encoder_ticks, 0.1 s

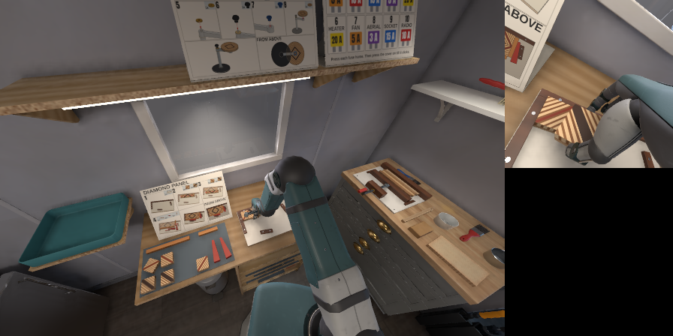R joints -30 55 111 -22 15, 509 290 95, -8 13 -99, 95 32 -4, 33, tips 15 13 124, 15 78 125, 6 44 63. Torso joints 838. Base. Camera 20 191 942, 69 15 -70, 21 -98 0
1702,2669,3316,1799,2214,33,15,13,124,15,78,125,6,44,63,838,0,0,2048

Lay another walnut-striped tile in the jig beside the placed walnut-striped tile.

1761,2678,3287,1826,2174,18,16,25,123,16,65,123,6,44,63,838,0,0,2048
